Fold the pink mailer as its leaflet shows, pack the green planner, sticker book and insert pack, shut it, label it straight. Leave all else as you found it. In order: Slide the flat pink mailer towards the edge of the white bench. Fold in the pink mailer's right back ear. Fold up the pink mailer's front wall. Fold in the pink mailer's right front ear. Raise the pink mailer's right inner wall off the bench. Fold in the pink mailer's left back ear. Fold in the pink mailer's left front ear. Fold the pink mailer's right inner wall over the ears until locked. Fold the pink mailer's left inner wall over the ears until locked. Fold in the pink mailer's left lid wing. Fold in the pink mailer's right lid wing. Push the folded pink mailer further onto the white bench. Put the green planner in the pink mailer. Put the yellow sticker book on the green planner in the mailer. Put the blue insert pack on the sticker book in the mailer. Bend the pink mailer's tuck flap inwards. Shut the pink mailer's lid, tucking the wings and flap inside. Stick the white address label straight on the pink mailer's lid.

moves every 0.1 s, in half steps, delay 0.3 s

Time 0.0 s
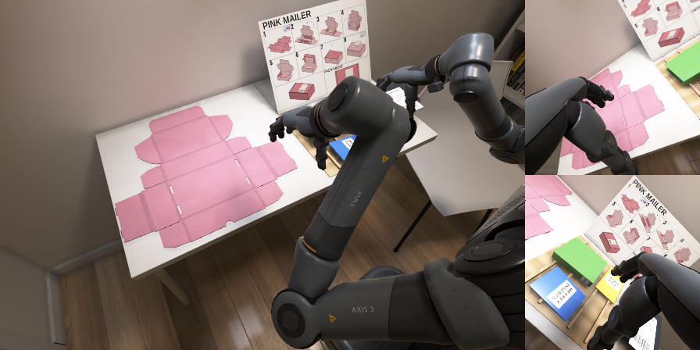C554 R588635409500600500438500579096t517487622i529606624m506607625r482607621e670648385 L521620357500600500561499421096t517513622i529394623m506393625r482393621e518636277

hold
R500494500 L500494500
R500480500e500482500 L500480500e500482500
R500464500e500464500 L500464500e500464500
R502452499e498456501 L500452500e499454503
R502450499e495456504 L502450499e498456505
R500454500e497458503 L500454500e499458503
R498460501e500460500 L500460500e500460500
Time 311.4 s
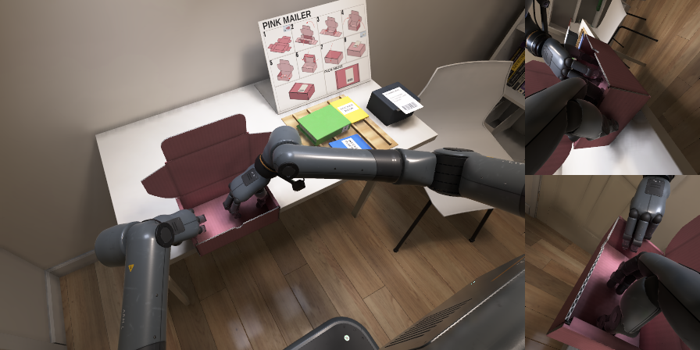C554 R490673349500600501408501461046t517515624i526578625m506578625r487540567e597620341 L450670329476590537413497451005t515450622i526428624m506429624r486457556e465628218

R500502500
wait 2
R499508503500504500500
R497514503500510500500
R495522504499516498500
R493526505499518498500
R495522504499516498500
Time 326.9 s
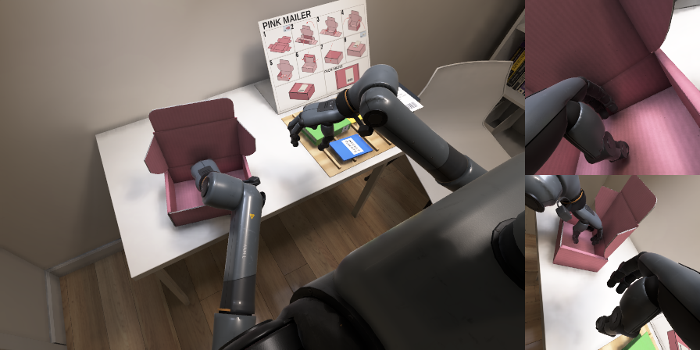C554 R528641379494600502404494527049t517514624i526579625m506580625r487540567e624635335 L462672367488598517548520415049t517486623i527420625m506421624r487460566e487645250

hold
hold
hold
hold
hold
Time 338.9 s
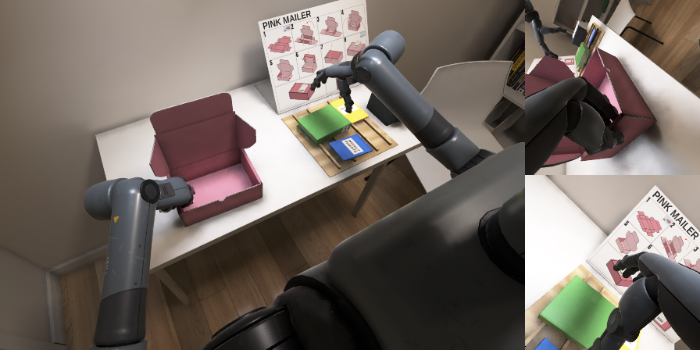C554 R549643427500600500439500579096t517478617i530615618m506616619r481616615e620630347 L445663346482593533412500452012t516470624i524443625m506442624r487458557e453627237

Lt500502500i500496500
Lr500500502
hold
hold
hold
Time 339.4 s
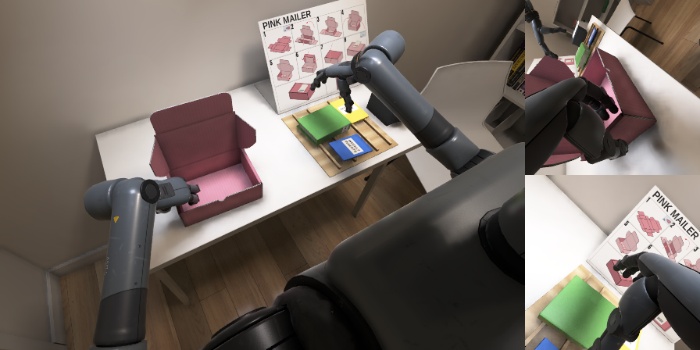C554 R549643427500600500439500579096t517478617i530615618m506616619r481616615e620630347 L445663346482593533412499452044t517484623i526423625m506423624r487460566e453627237

L500498500
L499486498
L499472498
L500458500
L497448499499498498500
L487448490497492493500
L477454477496486486500
L465462465494480481500
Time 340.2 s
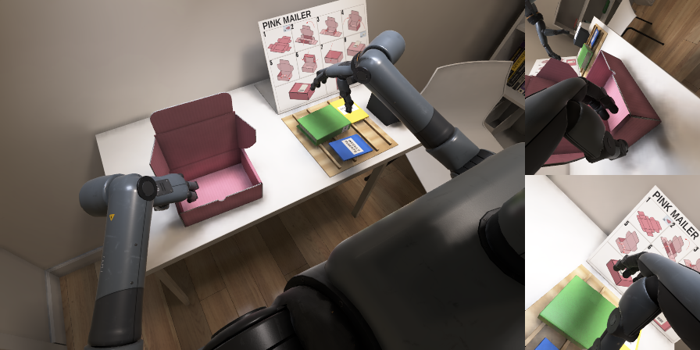C554 R549643427500600500439500579096t517478617i530615618m506616619r481616615e620630347 L445657345481593533412499452044t517483623i526423625m506423624r487460566e451625237

R499500498 L458470459493476479500
L454474459490474478500
L455478463490472478500
L459484470489470481500
L462492473490470482500
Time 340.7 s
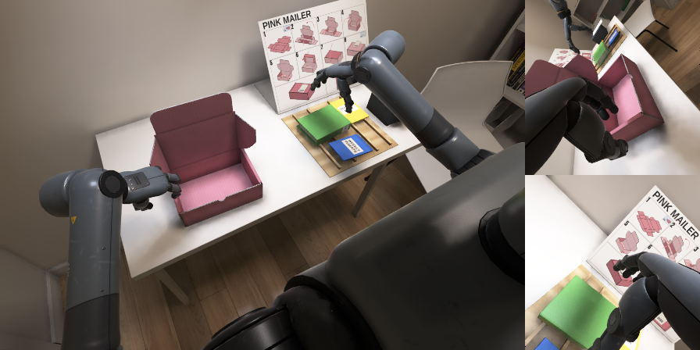C554 R549643427500600500439500579096t517478617i530615618m506616619r481616615e620630347 L438646338489596527421508440044t517483623i526423625m506423624r487460566e450622233

L461496476491470484500
L462498477489470485500
L468498481490474487500
L479496487494480492500
L489498494498490496500
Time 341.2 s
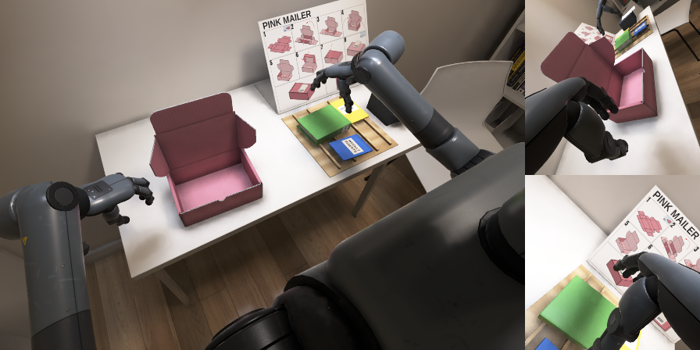C554 R549643427500600500439500579096t517478617i530615618m506616619r481616615e620630347 L427642330501599517443515419044t517483623i526423625m506423624r487460566e450621229

hold
L500500500
hold
R500502500
R496518502500504500500
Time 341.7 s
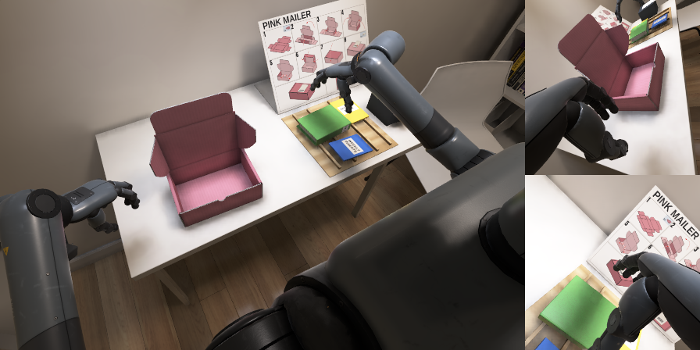C554 R549643427500600500439500579096t517478617i530615618m506616619r481616615e620630347 L422642326506599513456514411044t517483623i526423625m506423624r487460566e450620228

R493538503500506500500
R489560505500508500500
R489572505500510500500
R491576504500508500500
R494572502
R497560499
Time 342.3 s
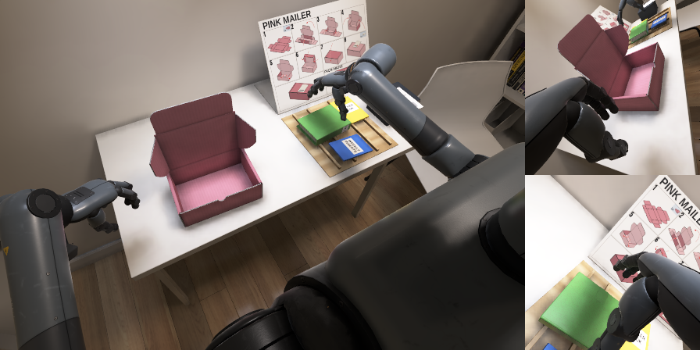C554 R547653427500600500443500582096t517478617i530615618m506616619r481616615e619632345 L422642326506599513456514411044t517483623i526423625m506423624r487460566e450620228

R502550499
R502534499
R500520500
hold
hold
